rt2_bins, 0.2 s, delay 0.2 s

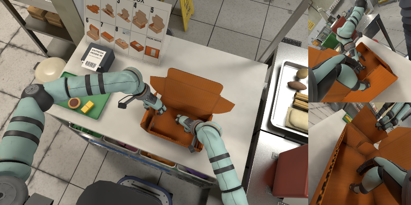R 478 -90 16, 4 7 -100, 50 86 7, 35, tips 13 16 104, 18 63 105, 3 63 105. L 464 36 138, 0 5 -100, -2 100 5, 34, tips 13 -14 105, 18 -60 105, 3 -61 105. Base. Camera 182 -89 978, 35 15 -93, 36 -93 -2

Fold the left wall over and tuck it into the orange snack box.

0 128 128 128 128 128 128 137 128 128 128 128 128 128 128 128 128 128 127 128 128 128 128 165 128 127 128 128 128 128 128 128 128 128 128 128
